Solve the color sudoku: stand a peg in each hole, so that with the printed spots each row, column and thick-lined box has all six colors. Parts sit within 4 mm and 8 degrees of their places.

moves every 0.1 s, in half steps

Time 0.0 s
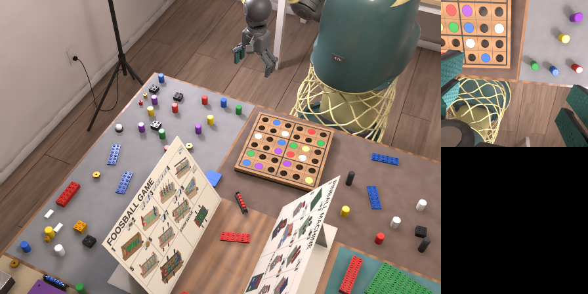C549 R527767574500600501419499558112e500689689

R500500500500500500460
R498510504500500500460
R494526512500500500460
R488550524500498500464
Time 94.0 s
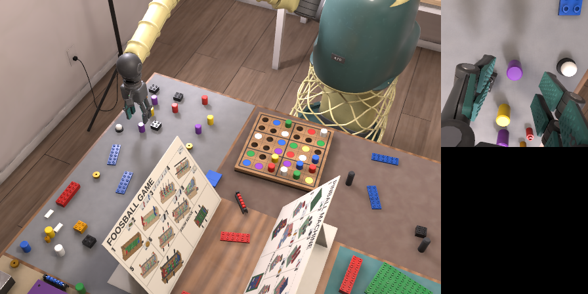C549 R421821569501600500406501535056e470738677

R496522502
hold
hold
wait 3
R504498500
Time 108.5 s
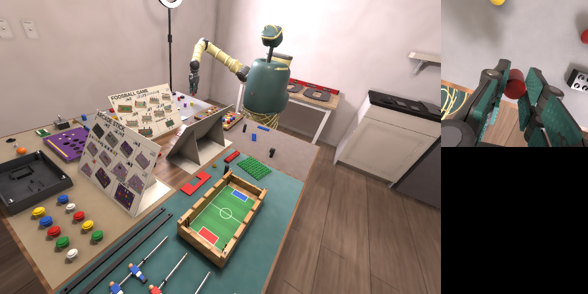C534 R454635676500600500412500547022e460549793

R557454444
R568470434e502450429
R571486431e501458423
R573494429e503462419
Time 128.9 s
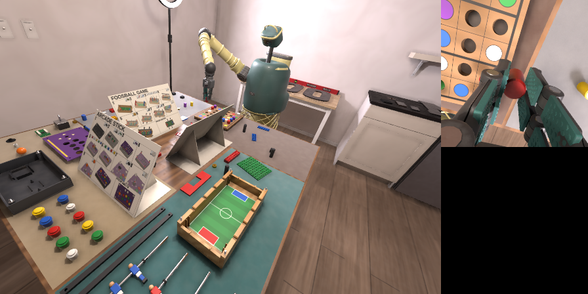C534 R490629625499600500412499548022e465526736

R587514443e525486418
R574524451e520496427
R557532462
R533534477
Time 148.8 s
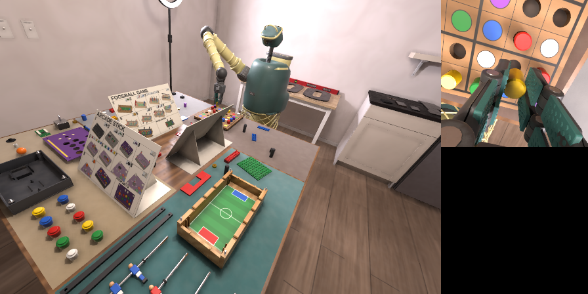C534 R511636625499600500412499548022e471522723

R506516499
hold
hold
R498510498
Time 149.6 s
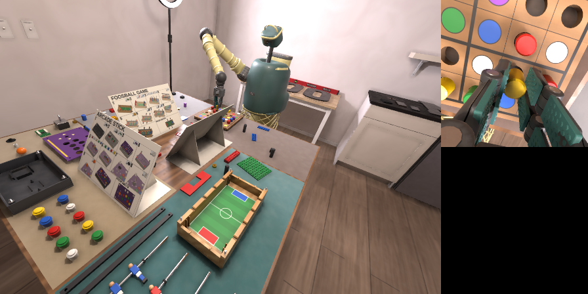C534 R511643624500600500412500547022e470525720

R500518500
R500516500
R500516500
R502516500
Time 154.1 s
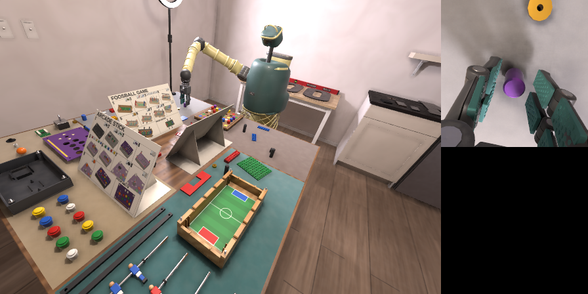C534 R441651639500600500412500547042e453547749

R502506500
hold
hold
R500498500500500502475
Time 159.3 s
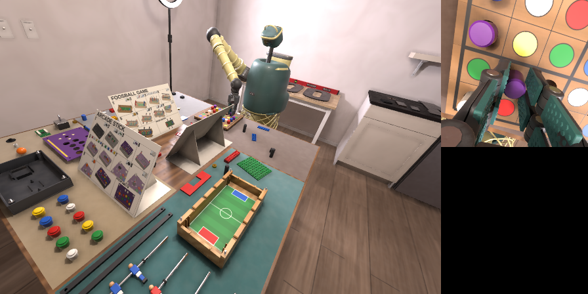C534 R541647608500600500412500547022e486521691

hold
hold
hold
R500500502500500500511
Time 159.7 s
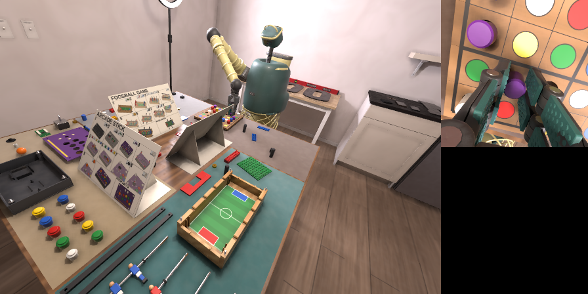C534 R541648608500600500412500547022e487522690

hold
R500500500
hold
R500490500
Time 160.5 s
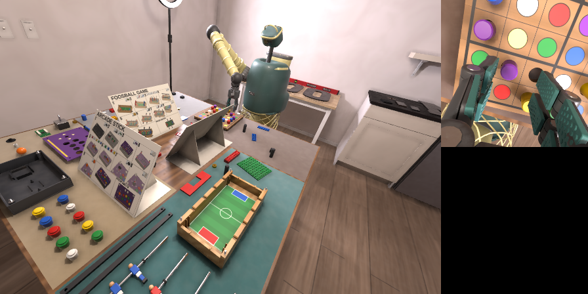C534 R539635610499600499412500548062e486517697

R455420537496502503540e480472588
R438430547498504502527e475478598
R429442554498504500500e472486603
R425454559498504502500e470494605
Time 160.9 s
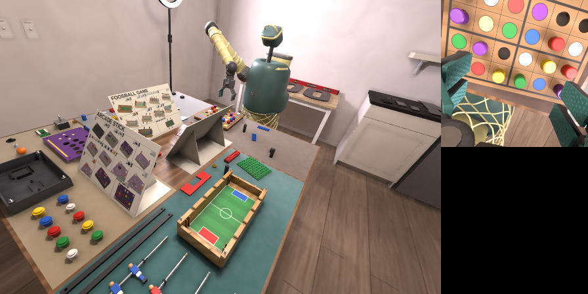C534 R525620621498600496414500550100e480512719

R421458559496504503500e472500605
R421460559496506503500e475504607
R422460561497506505500e478508604
R422462561497504505500e482514603
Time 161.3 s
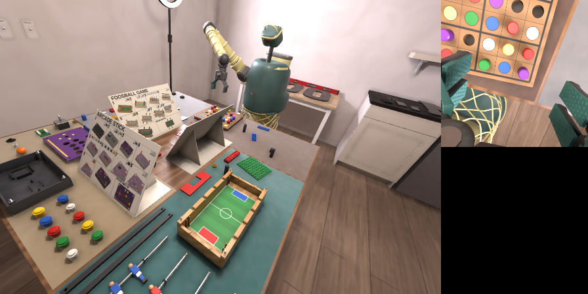C534 R508611634496600492415501553100e475513743

R420462560497504505500e486518603
R420460560497506505500e488520601
R422460561497506505500e490524598
R422462561497506505500e493528596
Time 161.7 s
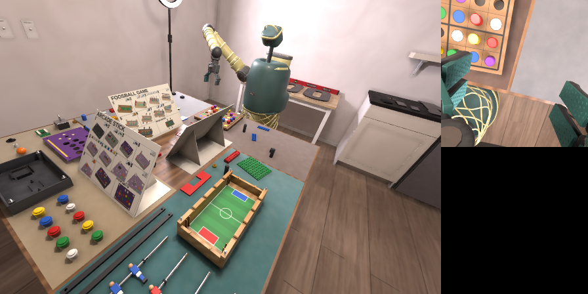C534 R491602648493599489417501556100e471518766

R420462560497506505500e497532591
R420460560497506505500e498534587
R420460562497506505500e499538583
R422462561497506506500e501540579
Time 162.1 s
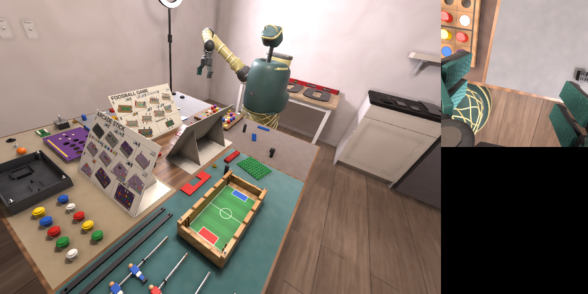C534 R474594661490598485420501560100e470527787

R420462560497506506500e498546573
R420460560499506504500e487566564
R420460560499506504500e484574559
R420464560497506505500e485576553
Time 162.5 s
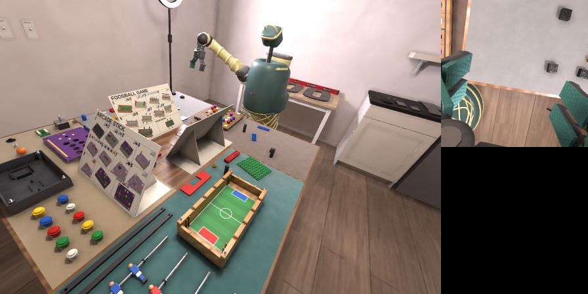C534 R456585674487598483422501563100e468541802

R422462561497506505500e491566548
R420460562499506506500e500548542
R420460560499506506500e499548535
R421460559499504504500e496550529
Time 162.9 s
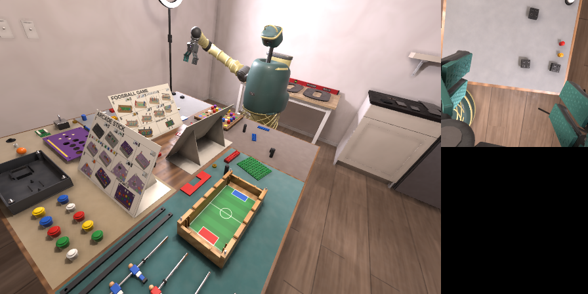C534 R439576688484597481424500566100e467554812

R420462560499504504500e500540526
R420460562497506505500
R421460559
R429462554499504504500
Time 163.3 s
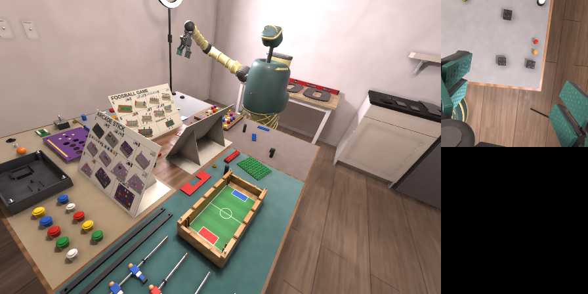C534 R422568702482596478426501567100e468561818

R438470547
R453476537501502504500
R467482523
R482490513
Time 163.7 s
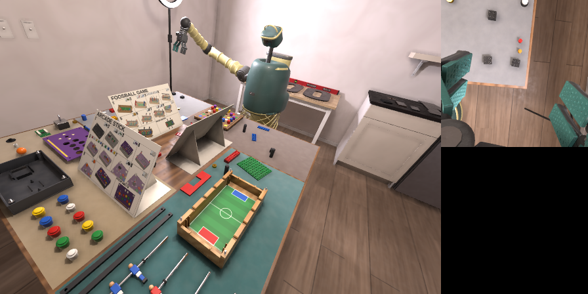C534 R413563709480596478427500568100e469562819

hold
R500498500
hold
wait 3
R504498497
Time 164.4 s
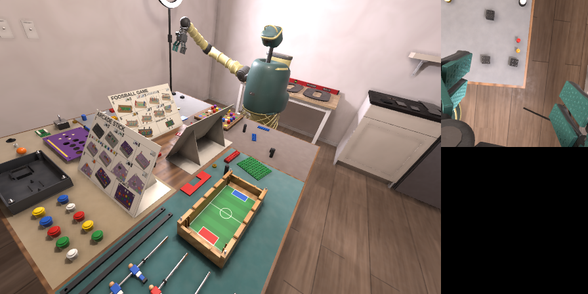C534 R412563709480596479427500568100e469562819

hold
hold
hold
B500500501
B501500504
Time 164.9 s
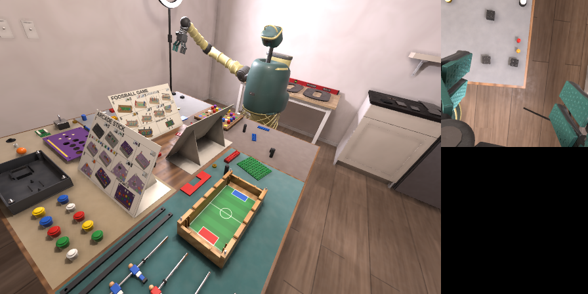C534 R412563709480595479427500568100e469562819

B502500509
B502500515
B503500520
B504500524
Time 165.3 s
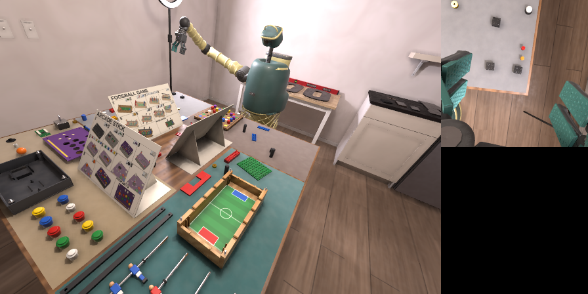C534 R413563699480595478424500565100e464562812

R501498496 B505500528
R501498496 B505500534
B506500538
B507500542
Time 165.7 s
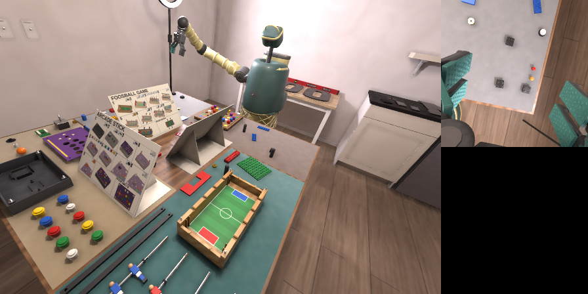C534 R415563676483595476418500557100e455562793

B508500547
R502500498 B508500552
B509501555
R504498497 B510501558
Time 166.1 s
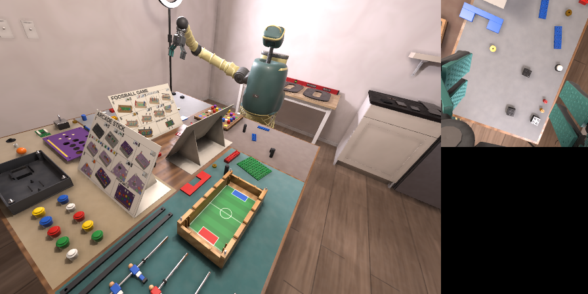C534 R423563641487596473410500544100e444561763

B510501562
B511501565
B511501568
B512501571
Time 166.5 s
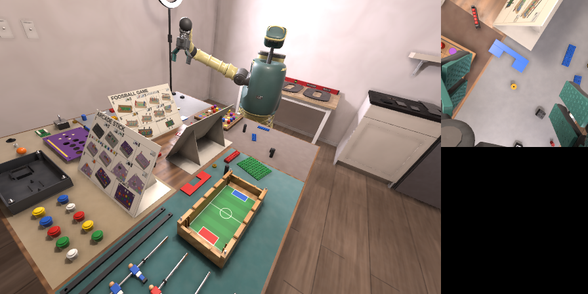C534 R440563598492596471403500525100e437561722

B512501574
R506498497 B512501576
B513501579
B513501580
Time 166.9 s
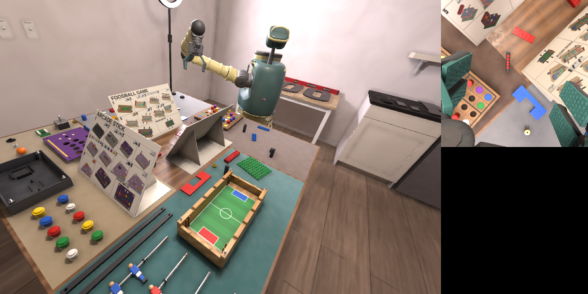C534 R471563554499596470400500502100e440560674

B513501582
B514501583
B514501584
B514501585
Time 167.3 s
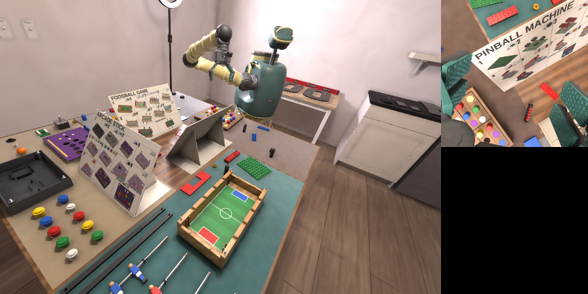C534 R516563516507596471403500476100e455560623

R506498503 B514501585
B514501585
B514502586
B514502585
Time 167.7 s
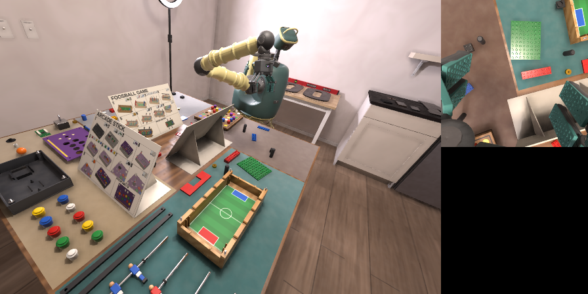C534 R571563490514596474412500452100e485559577

B514502583
B513502582
B513502580
B513502579
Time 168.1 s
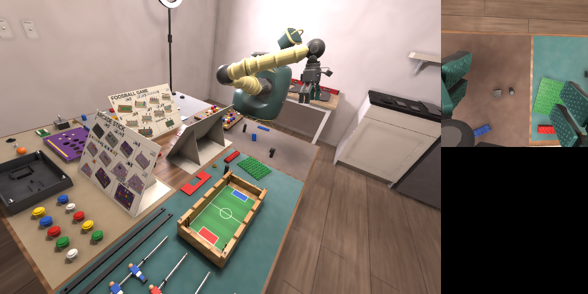C534 R630563479520596478428500431100e523560541

B513502578
B512502576
B512502572
B511502570
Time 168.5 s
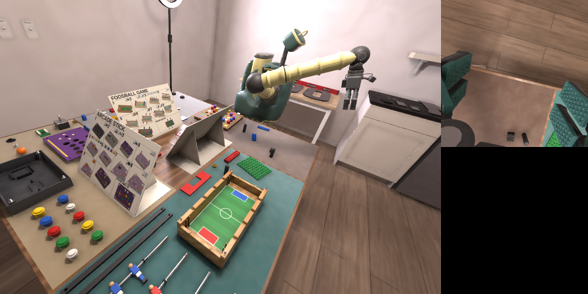C534 R684563483524596484446500416100e565561518

B511501567
R496500499 B510501565
B510501562
B509501559
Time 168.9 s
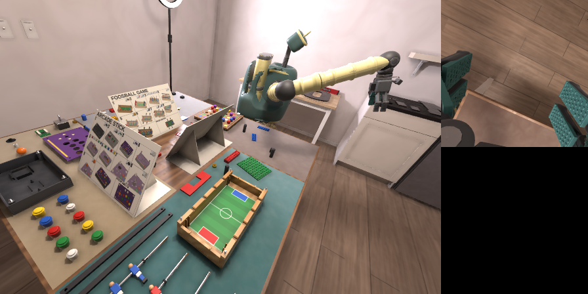C534 R728563494527596489464500407100e604561506

B508501554
R499498504 B508501550
B507501546
B507501543
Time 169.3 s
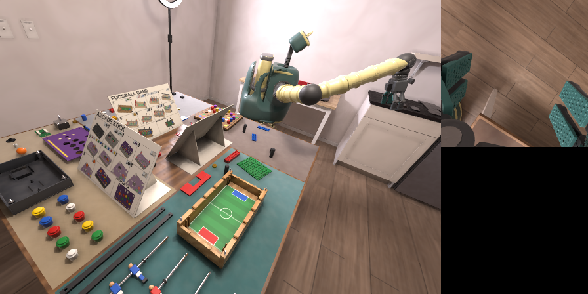C534 R760563511529596493479499402100e636561503

B506501538
B505501533
R496496501 B504501529
B503501524
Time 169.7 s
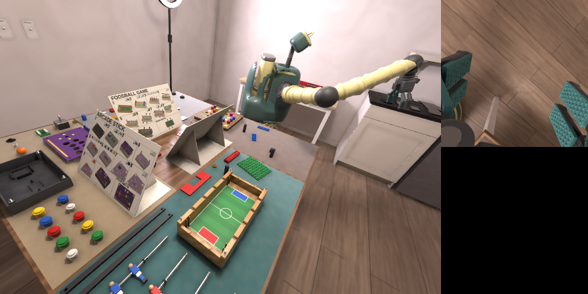C534 R780563524529596496489500401100e657561503

B503501520
B502501515
R498500500 B501501509
hold
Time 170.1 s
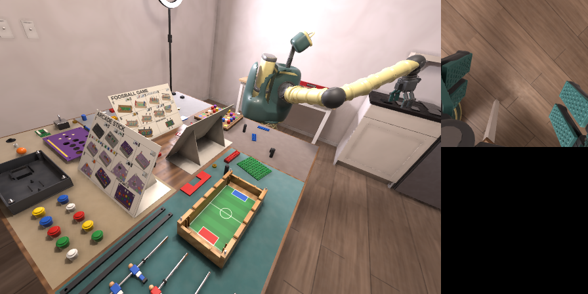C534 R788563530529596498493500400100e666562504

hold
hold
R500498502512542500500 B500500500
R500498502526582498500
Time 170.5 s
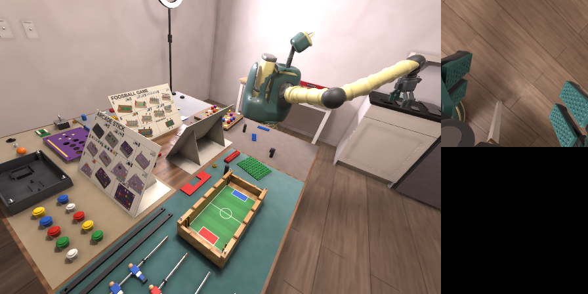C534 R788563530529596498481503402100e667561504

R500498502530596498500
R498500502530596498500
R498500502530596498500e500500500
R500498502532596498500
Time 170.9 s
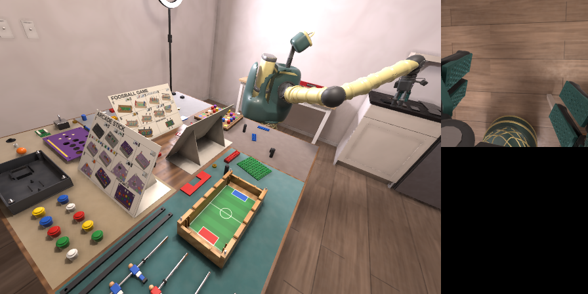C534 R788563530530596497421523443100e666560504

R500498502532596498500
R498498502530598498500
R498498502530598498500e500500500
R500500502530596498500
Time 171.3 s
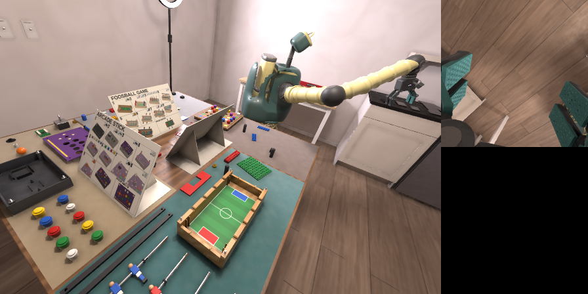C534 R787563530530595497406530518100e665560504

R502500500524574499500
R500498502512534500500
hold
R498498502500500500500
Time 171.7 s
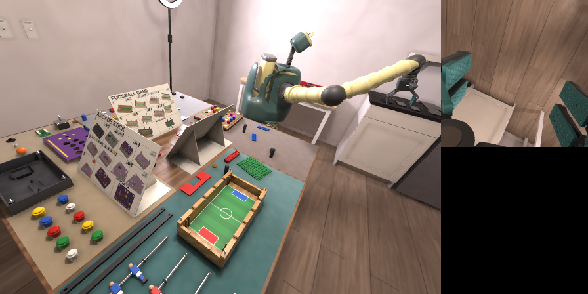C534 R788563530529596498418526551100e665559505

hold
hold
hold
B503500497
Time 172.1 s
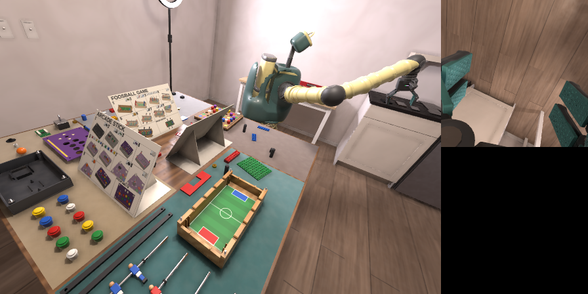C534 R787563530529596498418526551100e665559504

B507500494
B510500490
B513500486
B516500483
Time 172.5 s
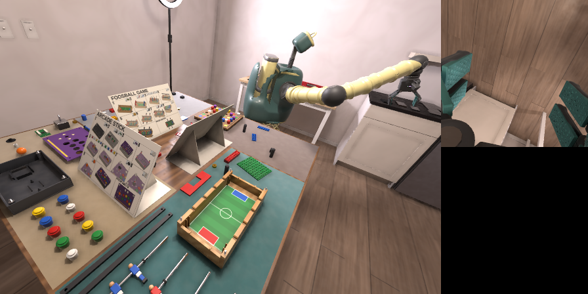C534 R788563526529596497420526553100e666559504

B519500480
R500500500 B523499477
B526499473
B529499471
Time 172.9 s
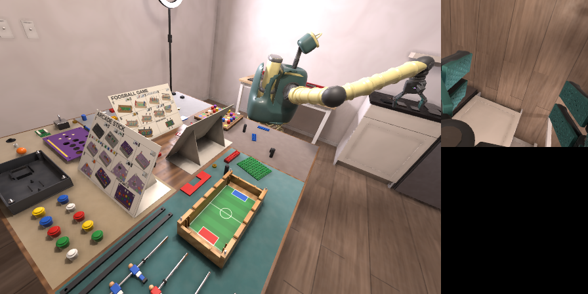C534 R789563516529596495423526558100e665559502

B533499468
B536498465
R500500500 B538498463
B541498462
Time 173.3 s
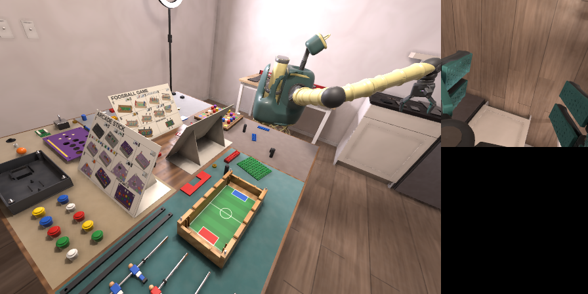C534 R787563500529596493429526566100e662559498

B544498460
B547497458
B550497456
B552497456
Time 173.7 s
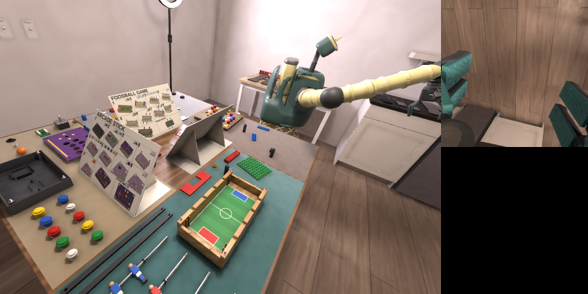C534 R783563480527596489438526574100e659559495

B554497454
B557497452
B559496451
B561496449
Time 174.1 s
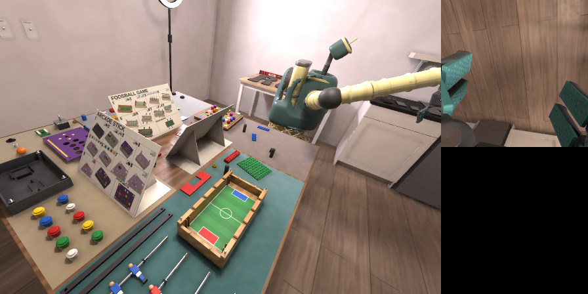C534 R774563457525596485451526583100e654559491

R498498500 B563496449
B564496448
B566496446
B568496444
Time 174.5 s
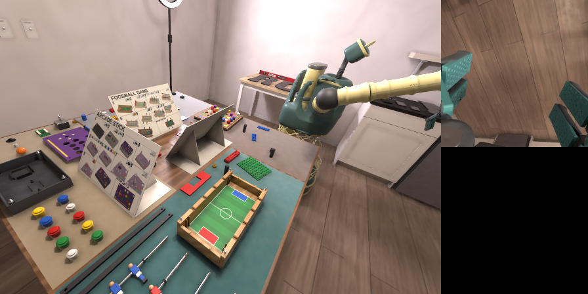C534 R762563433522596481466526590100e649559486

B569496442
B570496441
B572495440
B573495439
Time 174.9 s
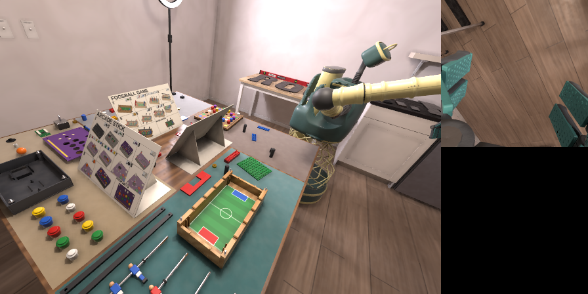C534 R743563409518596477483526595100e643559483

B573495440
B574495439
B574495438
B574495438
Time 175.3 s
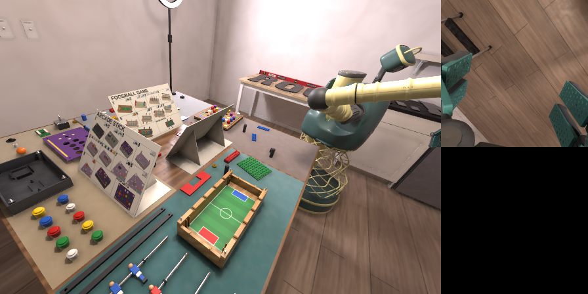C534 R719563389513596474502526596100e636559481

B575495438
B575495438
B576495438
B576495439
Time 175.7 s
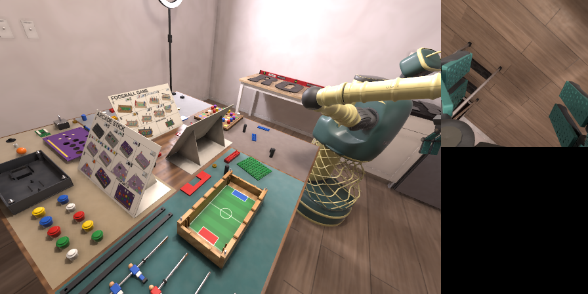C534 R691563373508596472522526594100e628559481

B575496439
B574496440
B573496439
B573496440
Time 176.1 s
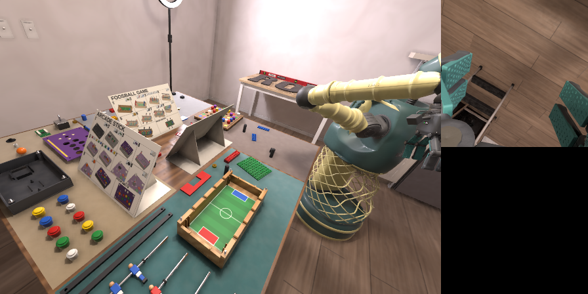C534 R662563364502596471539526588100e620559481

B572496440
B571496441
B570496442
B568496444
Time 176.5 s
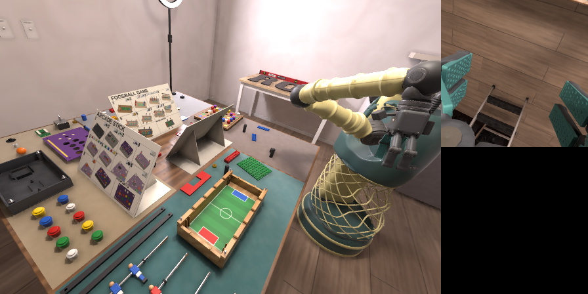C534 R632563360496596471555526579100e613559483

B567496445
B566497446
B564497448
B562497449
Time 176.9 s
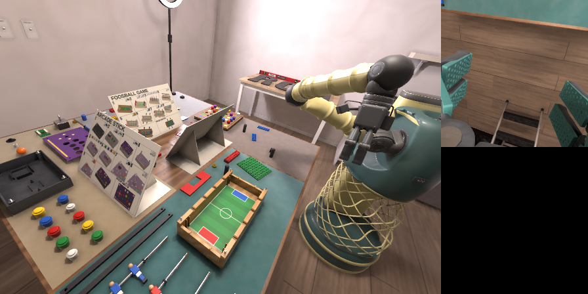C534 R604563361492596472568526568100e608559486

B560497451
B557497452
B555498454
B554498457
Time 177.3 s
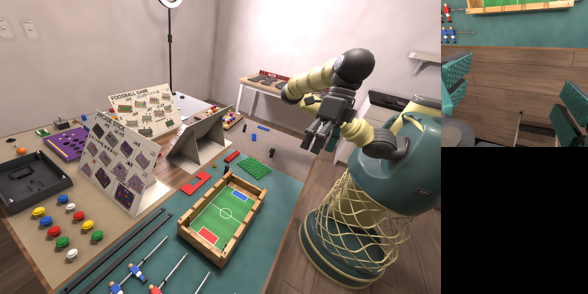C534 R581563367487596473578526557100e603559490

B551498458
R502500500 B548498460
B546498462
B543498465
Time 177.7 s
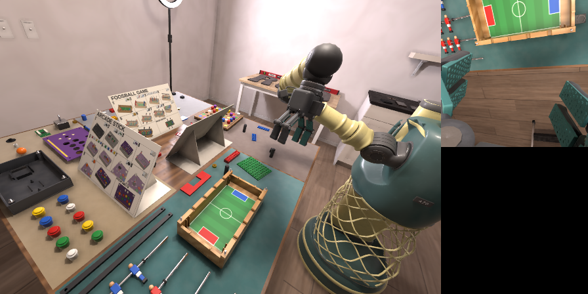C534 R562563374484596475584526547100e599559494

R502498498 B540499468
B538499470
B535499471
B532499474
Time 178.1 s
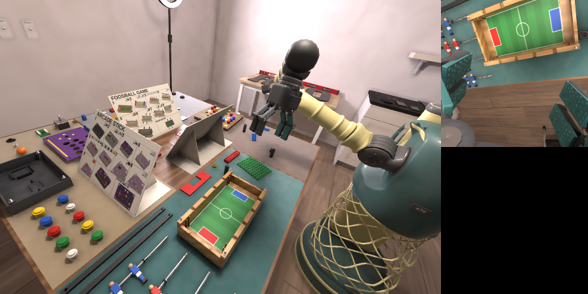C534 R548563381482596477589526538100e597559496

B528499477
B525499480
B522500483
R501498496 B520500486
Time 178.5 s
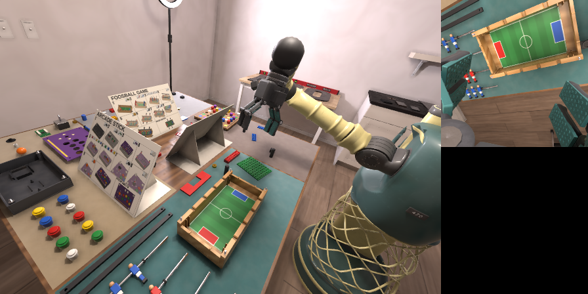C534 R540563386480596478591526533100e595559498

B516500487
B512500489
R504498501 B509500491
B506500493
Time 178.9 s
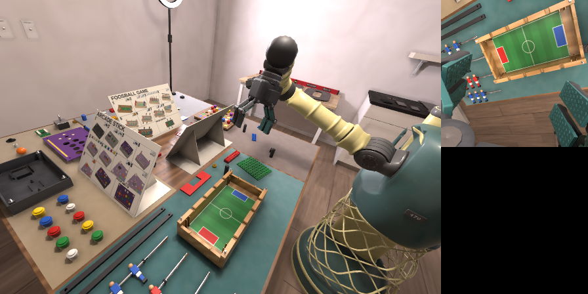C534 R536563388480596479592526530100e594559499

hold
B505500499
B513500502
B523500508
